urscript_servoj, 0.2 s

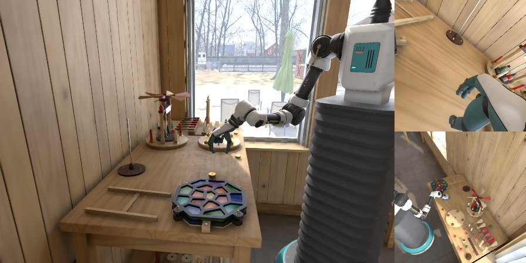R joints 3 17 97 -11 -76 53, 436 -405 74, 1 0 -100, 65 -76 0, 44, tips 15 18 125, 23 76 126, 6 76 125, -10 40 66, -21 39 59. Torso joints 461. Base. Camera 1182 373 489, -59 -75 -29, -79 62 0
servoj([0.0454, 0.3051, 1.6954, -0.2006, -1.3222, 0.9234])
rq_move(139)
set_thumb([0.015, 0.018, 0.125])
set_index([0.023, 0.076, 0.126])
set_middle([0.006, 0.076, 0.125])
set_ring([-0.010, 0.040, 0.066])
set_little([-0.021, 0.039, 0.059])
set_torso([0.461])
set_base([0.000, 0.000, 0.0000])

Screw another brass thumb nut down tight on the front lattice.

servoj([-0.0054, 0.3577, 1.7250, -0.2155, -1.4116, 1.1031])
rq_move(138)
set_thumb([0.015, 0.017, 0.125])
set_middle([0.006, 0.076, 0.126])
set_ring([-0.010, 0.041, 0.065])
set_base([0.000, 0.000, -0.0001])
